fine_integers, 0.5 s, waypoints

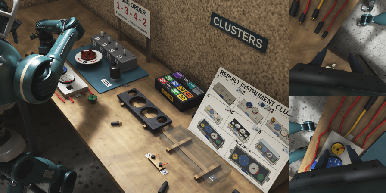R 464 95 51, 0 0 -100, 97 25 0, 56. L 447 335 112, -1 0 -100, -100 9 1, 69. Base. Camera -759 -1037 1049, 72 34 -61, 43 -90 0
46440,9493,5096,-19204,-24825,58,5606,44725,33461,11183,21128,-23138,-58,6906,0,0,0

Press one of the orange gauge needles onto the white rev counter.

46375,9448,11763,-19241,-24878,-164,5606,44702,33458,11191,21128,-23138,-57,6906,-11,2,0
